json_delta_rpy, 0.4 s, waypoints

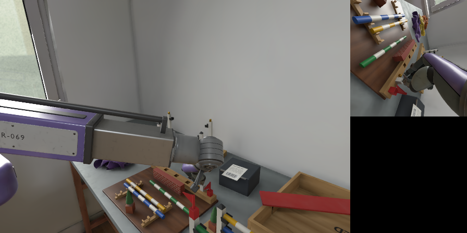R 563 -381 77, 49 -10 -86, 17 99 -2, 0, tips 15 41 122, 23 55 121, 6 54 122, -8 30 74, -17 31 65. Base. Camera 26 -688 512, 76 57 -30, 59 -81 -4

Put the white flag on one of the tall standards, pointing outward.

{"arm": {"position": {"x": -0.2, "y": 0.6, "z": 32.5}, "rotation": {"roll": 0.3, "pitch": 0.1, "yaw": -0.9}, "thumb": {"thumb_x": 1.0, "thumb_y": 7.2, "thumb_z": -2.5}, "index": {"index_x": -0.7, "index_y": -3.2, "index_z": -0.8}, "middle": {"middle_x": -0.2, "middle_y": -3.4, "middle_z": -1.5}, "ring": {"ring_x": 0.0, "ring_y": -1.4, "ring_z": -5.3}, "little": {"little_x": 1.0, "little_y": 0.0, "little_z": -4.0}}, "base": {"forward": 0.0, "left": 0.1, "turn_left": 0.0}}
